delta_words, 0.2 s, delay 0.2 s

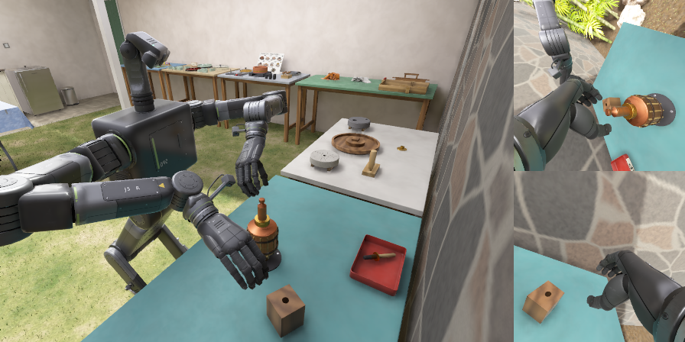R -23 455 389, 36 90 -23, 60 -41 -68, 57, tips 15 11 125, 21 83 126, 4 83 126, -13 83 122, -28 85 109. L -8 419 655, 36 89 -29, 62 0 79, 54, tips 15 -13 125, 21 -82 125, 4 -82 126, -13 -83 122, -27 -84 109. Base. Camera 688, -1 49 87, 100 2 0

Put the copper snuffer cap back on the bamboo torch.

R away 1 tipaway 0 open 1t500500500i500500500m500500500r500500500l500500500 L right 3 up 26 away 81 tipaway 0 open 5t500503500i500498500m500497500r500497500l500497500 B500500500
